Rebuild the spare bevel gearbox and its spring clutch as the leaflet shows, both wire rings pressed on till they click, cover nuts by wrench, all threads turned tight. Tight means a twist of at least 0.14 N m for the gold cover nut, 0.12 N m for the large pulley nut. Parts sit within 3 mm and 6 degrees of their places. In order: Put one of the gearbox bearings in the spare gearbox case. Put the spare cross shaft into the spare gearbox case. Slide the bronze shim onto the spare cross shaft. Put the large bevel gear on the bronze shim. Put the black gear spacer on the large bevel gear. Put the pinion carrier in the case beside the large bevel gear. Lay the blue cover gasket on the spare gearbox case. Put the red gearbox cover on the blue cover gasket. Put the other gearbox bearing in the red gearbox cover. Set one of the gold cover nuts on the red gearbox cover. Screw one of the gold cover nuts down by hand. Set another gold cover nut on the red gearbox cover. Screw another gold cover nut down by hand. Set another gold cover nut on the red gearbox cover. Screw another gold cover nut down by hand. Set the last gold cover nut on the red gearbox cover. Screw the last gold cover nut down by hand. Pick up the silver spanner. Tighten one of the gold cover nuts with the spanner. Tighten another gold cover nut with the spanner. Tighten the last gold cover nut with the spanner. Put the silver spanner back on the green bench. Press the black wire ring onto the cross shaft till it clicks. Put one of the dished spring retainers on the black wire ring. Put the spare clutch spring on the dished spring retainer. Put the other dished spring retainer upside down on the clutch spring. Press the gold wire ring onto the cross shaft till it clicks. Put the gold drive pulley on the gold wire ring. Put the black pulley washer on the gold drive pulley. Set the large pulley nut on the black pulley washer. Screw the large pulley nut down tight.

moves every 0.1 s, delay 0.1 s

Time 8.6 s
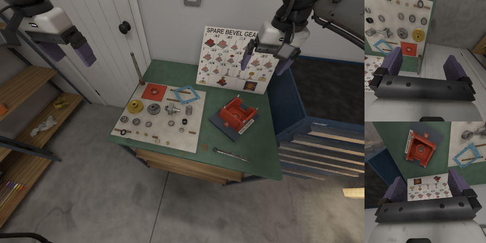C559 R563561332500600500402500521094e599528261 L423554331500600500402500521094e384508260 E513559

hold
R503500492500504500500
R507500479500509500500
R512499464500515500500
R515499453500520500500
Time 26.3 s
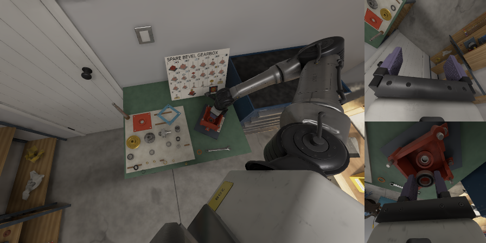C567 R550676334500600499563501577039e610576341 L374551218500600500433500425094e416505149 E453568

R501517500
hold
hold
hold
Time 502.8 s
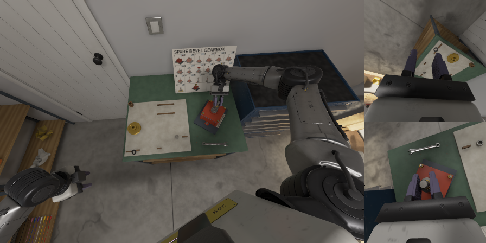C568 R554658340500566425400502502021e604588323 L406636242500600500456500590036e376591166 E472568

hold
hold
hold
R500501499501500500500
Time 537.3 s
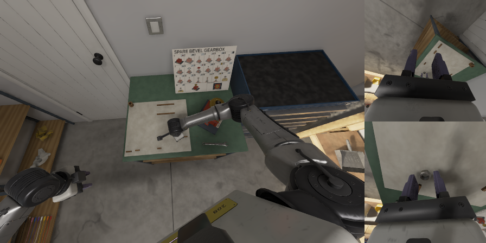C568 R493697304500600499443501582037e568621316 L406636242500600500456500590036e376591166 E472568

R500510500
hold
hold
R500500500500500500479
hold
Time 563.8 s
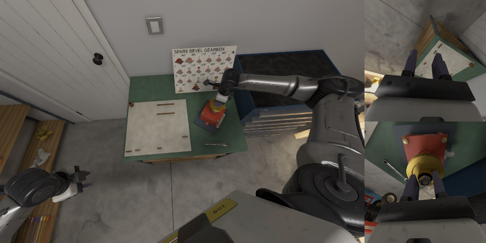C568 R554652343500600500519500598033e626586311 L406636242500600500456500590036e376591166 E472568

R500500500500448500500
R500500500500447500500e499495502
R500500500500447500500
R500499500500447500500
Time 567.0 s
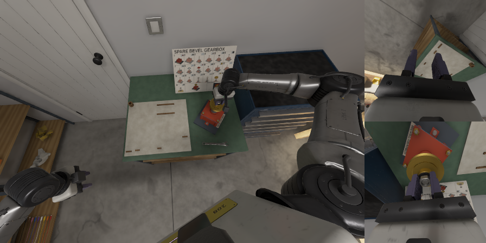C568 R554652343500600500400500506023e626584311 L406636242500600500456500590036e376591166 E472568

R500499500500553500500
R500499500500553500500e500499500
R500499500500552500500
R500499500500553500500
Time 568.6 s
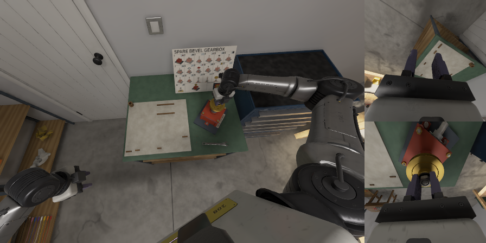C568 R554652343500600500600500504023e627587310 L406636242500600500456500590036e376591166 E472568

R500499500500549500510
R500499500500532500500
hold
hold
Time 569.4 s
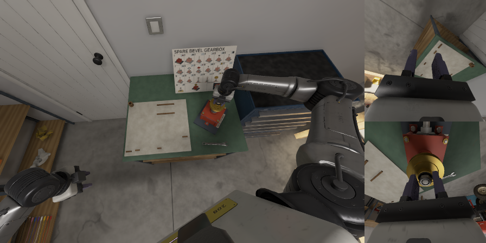C568 R554652343500600500599500486033e627587310 L406636242500600500456500590036e376591166 E472568

R500500500500448500500
R500501500500447500500
R500500500500447500500
R500500500500447500500
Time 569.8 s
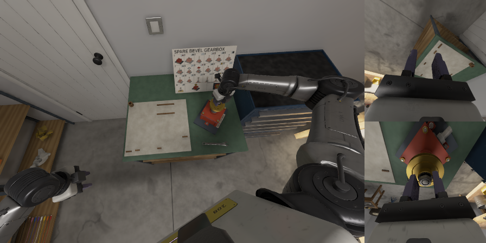C568 R554652343500600500582500558033e626586310 L406636242500600500456500590036e376591166 E472568

R500500500500448500500
R500500500500448500500
R500500500500447500500
R500500500500447500500e499495502
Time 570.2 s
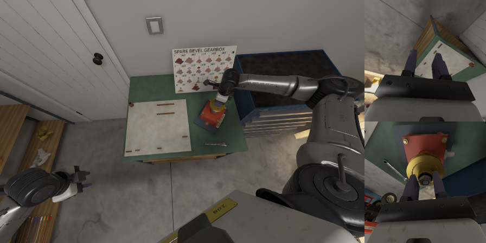C568 R554652343500600500520500598033e627586310 L406636242500600500456500590036e376591166 E472568

R500500500499447500500
R500499500499448500500
R500500500500448500500
R500500500500447500500
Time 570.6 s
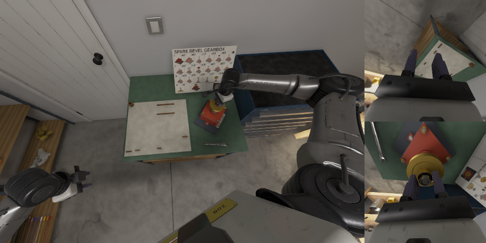C568 R554652343500600500447500585033e626584311 L406636242500600500456500590036e376591166 E472568

R500500500500447500500
R500500500500447500500
R500500500500447500500
R500500500500448500500e499495502
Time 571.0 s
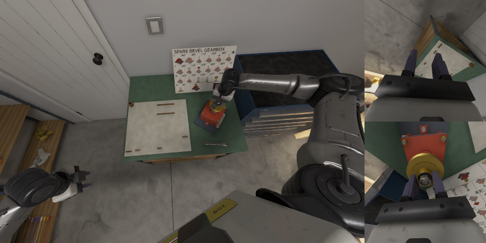C568 R554652343500600500403500524033e626584311 L406636242500600500456500590036e376591166 E472568

R500500500500448500500
R500500500500448500500
R500500500500451500500
R500500500500468500500
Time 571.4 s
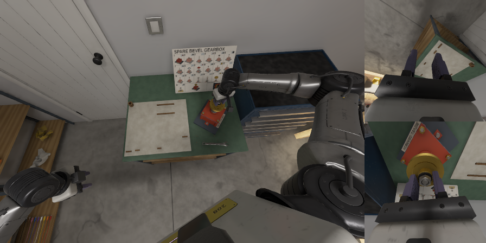C568 R554652342500600500412500452033e626582312 L406636242500600500456500590036e376591166 E472568

hold
R500500500500498500500
R500500500500500500483
hold
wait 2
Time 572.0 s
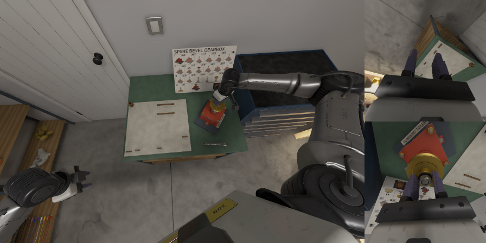C568 R554652343500600500418500443033e626582312 L406636242500600500456500590036e376591166 E472568

hold
hold
hold
hold
R500500500500521500490
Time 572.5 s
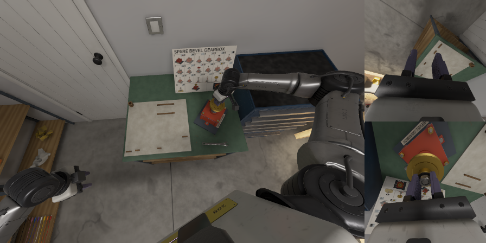C568 R554652343500600500418500443023e626582312 L406636242500600500456500590036e376591166 E472568

R500500500500542500500
R499500500500552500500
R500500500500553500500
R500500500500553500500e500499500
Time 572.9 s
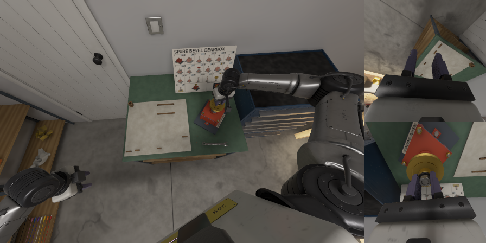C568 R554652343500600500400500496023e626584311 L406636242500600500456500590036e376591166 E472568

R500500500500553500500
R500500500500553500500
R500499500500553500500
R500499500500553500500
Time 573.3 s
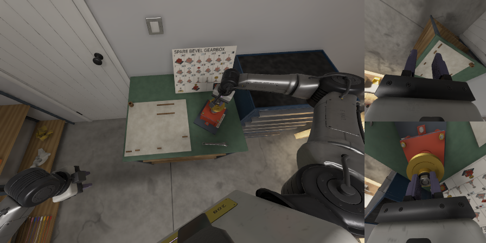C568 R554652343500600500425500566023e626584311 L406636242500600500456500590036e376591166 E472568

R500499500500553500500
R500499500500552500500
R500499500500552500500
R500499500500553500500e500500500
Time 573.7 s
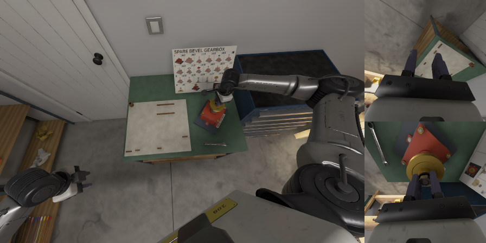C568 R554652343500600500491500600023e626586311 L406636242500600500456500590036e376591166 E472568

R500499500500553500500
R500499500500553500500
R500499500500553500500
R500499500500553500500
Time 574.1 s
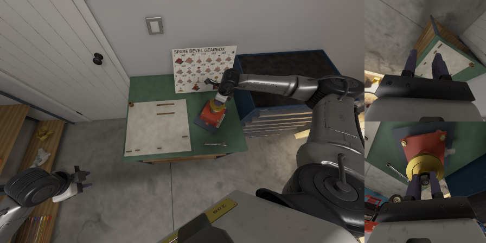C568 R554652343500600500563500578023e626586310 L406636242500600500456500590036e376591166 E472568

R500499500500552500500
R500499500500553500500e500500500
R500499500500553500500
R500499500500553500500
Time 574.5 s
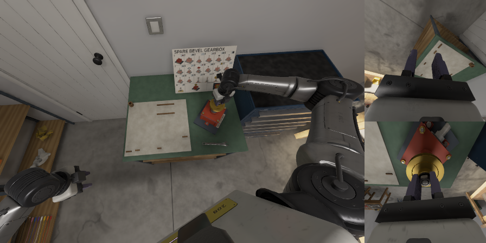C568 R554652343500600500599500513023e627587310 L406636242500600500456500590036e376591166 E472568

R500499500500549500510
R500499500500531500500
R500499500500512500500
R500499500500502500500
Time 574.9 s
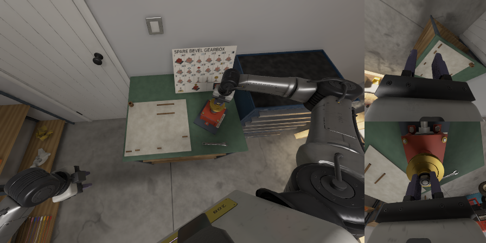C568 R554652343500600500591500458032e627588310 L406636242500600500456500590036e376591166 E472568

R500500500500497500500
R500500500500479500500
R500500500500459500500
R500500500500449500500e499495502
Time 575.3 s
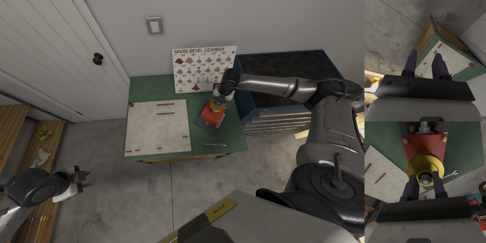C568 R554652343500600500597500476033e627588310 L406636242500600500456500590036e376591166 E472568

R500500500500448500500
R500500500500448500500
R500501500500447500500
R500500500500447500500
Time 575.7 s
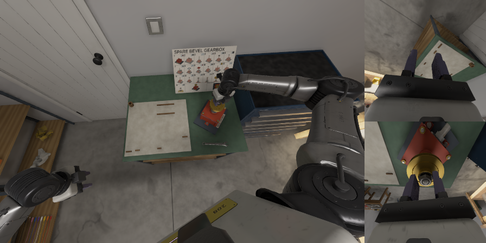C568 R554652343500600500587500549033e626586310 L406636242500600500456500590036e376591166 E472568

R500500500500447500500
R500500500500447500500
R500500500500448500500
R500499500500447500500e499495502
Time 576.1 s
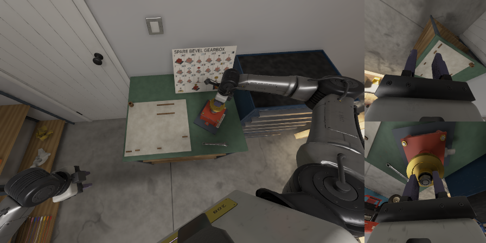C568 R554652343500600500529500596033e626586310 L406636242500600500456500590036e376591166 E472568

R500500500500447500500
R500500500500447500500
R500500500499447500500
R500500500500447500500
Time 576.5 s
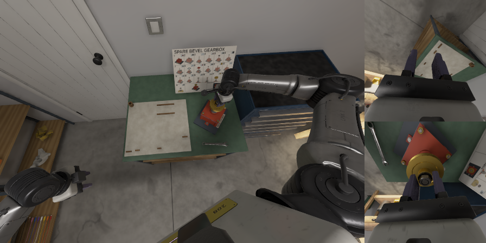C568 R554652342500600500455500589033e626585311 L406636242500600500456500590036e376591166 E472568

R500500500500447500500
R500500500500448500500
R500500500500448500500
R500500500500448500500e499495502
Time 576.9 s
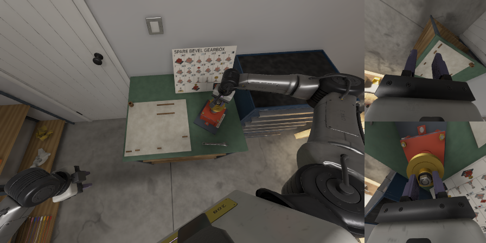C568 R554652343500600500406500533033e626584311 L406636242500600500456500590036e376591166 E472568

R500500500500447500500
R500500500500447500500
R500500500500451500500
R500500500500469500500
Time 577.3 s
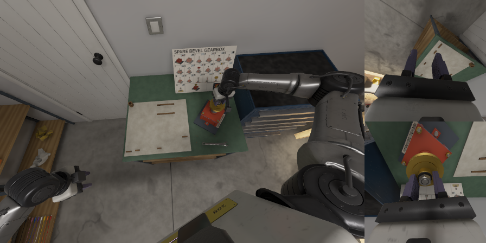C568 R554652342500600500409500459033e626583312 L406636242500600500456500590036e376591166 E472568

R500500500500488500500
R500500500
R500500500500500500483
hold
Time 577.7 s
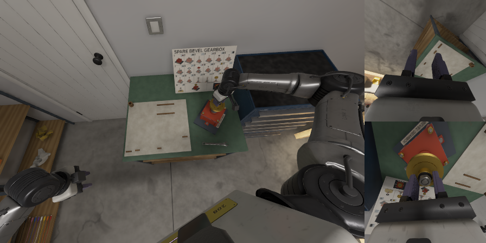C568 R554652343500600500418500443033e626583312 L406636242500600500456500590036e376591166 E472568

hold
hold
hold
hold
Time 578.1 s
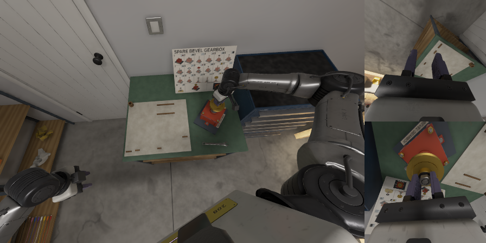C568 R554652343500600500418500443023e626583312 L406636242500600500456500590036e376591166 E472568

R500500500500503500500
R500500500500517500500
R500500500500533500490
R500500500500542500500
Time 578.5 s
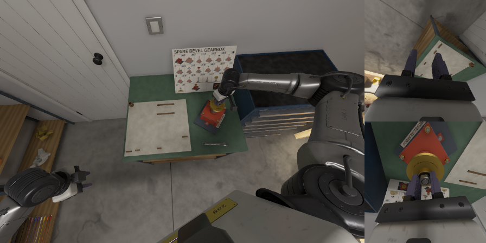C568 R554652343500600500407500464023e626583311 L406636242500600500456500590036e376591166 E472568

R500500500500543500500
R500500500500543500500
R500500500500544500500e499499501
R500500500500544500500
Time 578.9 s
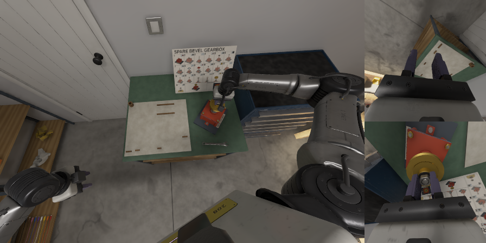C568 R554652343500600500403500525023e626584311 L406636242500600500456500590036e376591166 E472568

R500501500500541500500
R500505500500526500500
R500510499
R500514499
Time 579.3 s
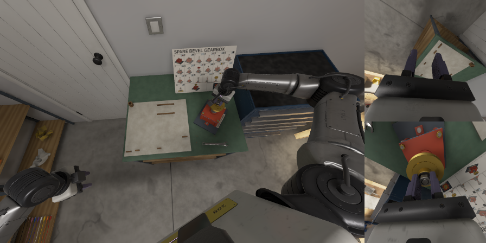C568 R554652343500600500420500560023e626584311 L406636242500600500456500590036e376591166 E472568

R500518498
R501519496
R501518495
hold
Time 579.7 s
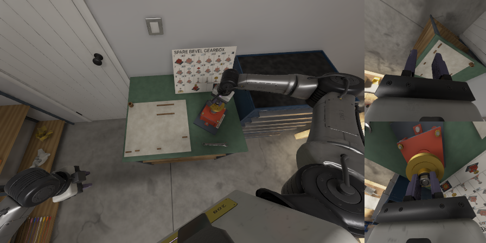C568 R554653343500600501420500560023e626584311 L406636242500600500456500590036e376591165 E472568

hold
R501517496499520500500
R501517496499540501500
R500517495500550501500
R500517496500551500500
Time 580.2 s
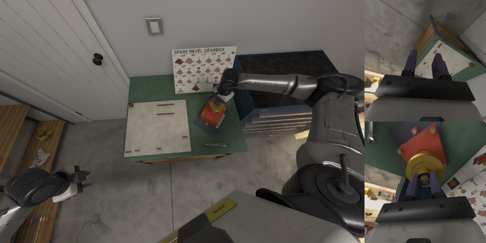C568 R554653343500600500447501585023e626585311 L406636242500600500456500590036e376591166 E472568

R500517496500551500500
R500517496501551501500e500503499
R500517496501552501500e500503499
R500517496501552501500
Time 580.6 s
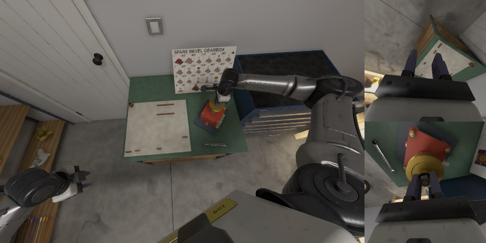C568 R554653343501600500517500599023e626586311 L406636242500600500456500590036e376591165 E472568

R500517496501552500500
R501517496501552500500
R501517497500552500500
R501517497500551500500
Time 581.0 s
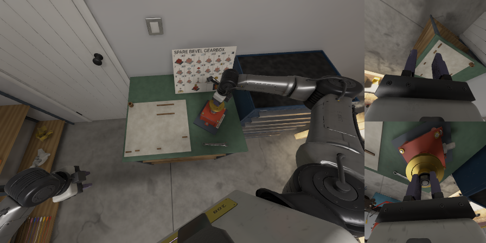C568 R554653343500600500579500561023e626587310 L406636242500600500456500590036e376591166 E472568

R500517496500551500500
R500517496500551500500
R500517496500551501500
R500517496500548501500e499505499
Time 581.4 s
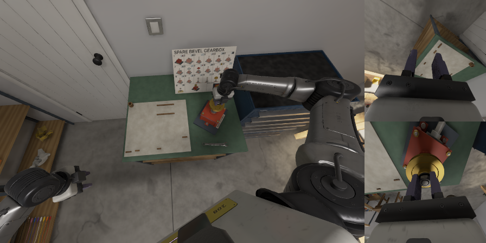C568 R554653343501600500600499493023e626589310 L406636242500600500456500590036e376591166 E472568

R500517496500532501500
hold
hold
hold
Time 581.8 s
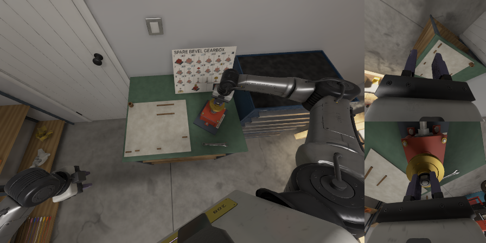C568 R554653343501600499591499458023e626589310 L406636242500600500456500590036e376591165 E472568

R499513496
R499508496
R499504497
R500501498500500501500
R500500499
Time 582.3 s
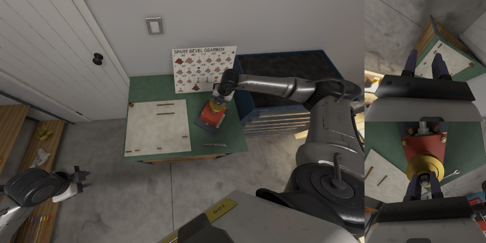C568 R554653343501600500591499458023e626588310 L406636242500600500456500590036e376591166 E472568

hold
hold
R499500499499500501512
hold
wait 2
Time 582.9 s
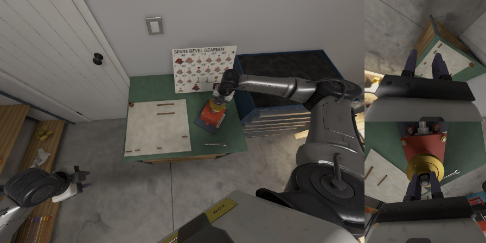C568 R554653343501600500590500457023e626588310 L406636242500600500456500590036e376591166 E472568

hold
R500501500500500500500
hold
hold
R500500500
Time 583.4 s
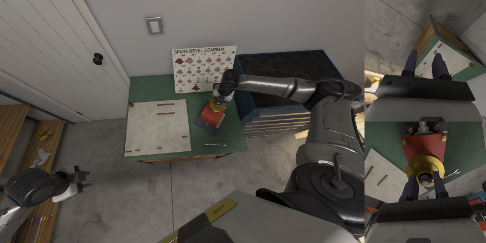C568 R554653342500600500591500457035e626588310 L406636242500600500456500590036e376591166 E472568

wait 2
R501489500
R502477502
R510471508
R520473514
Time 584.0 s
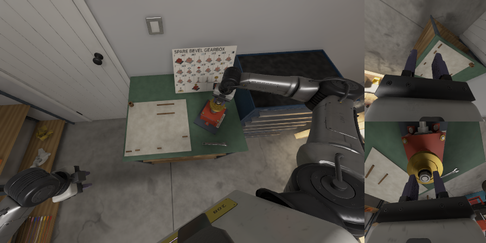C568 R555647343500600500591500457035e628585309 L406636242500600500456500590036e376591166 E472568

R531477521
R536482526
R539485527
R539485527
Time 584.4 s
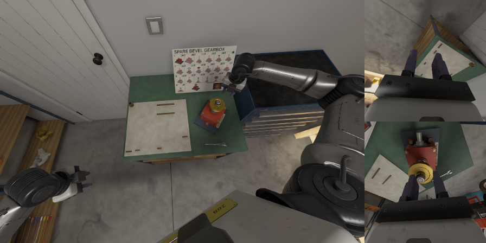C568 R568638352500600500591500457035e634579305 L406636242500600500456500590036e376591166 E472568

R538486527
R535487525
R529489520
R521493514
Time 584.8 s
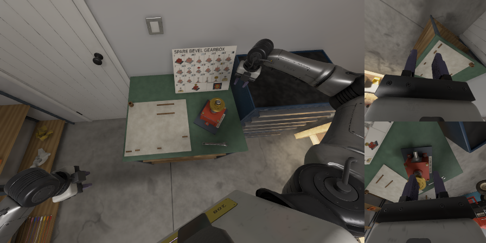C568 R583632363500600500590500457035e637576302 L406636242500600500456500590036e376591166 E472568

R510497507
R503499502
hold
hold
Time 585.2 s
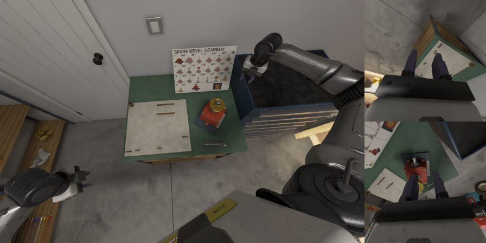C568 R587630366500600500591500457035e638576302 L406636242500600500456500590036e376591166 E472568

hold
hold
hold
hold
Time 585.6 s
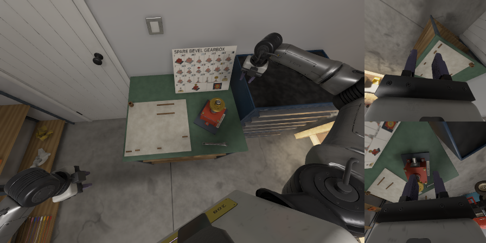C568 R587630366500600500590500457035e638576302 L406636242500600500456500590036e376591166 E472568

hold
hold
hold
hold
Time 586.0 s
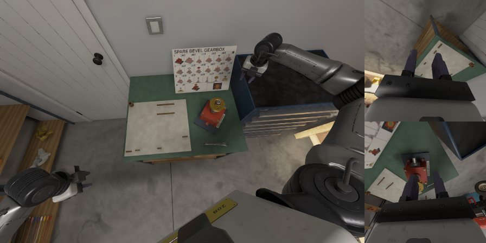C568 R587630366500600500590500457035e638576302 L406636242500600500456500590036e376591166 E472568

done
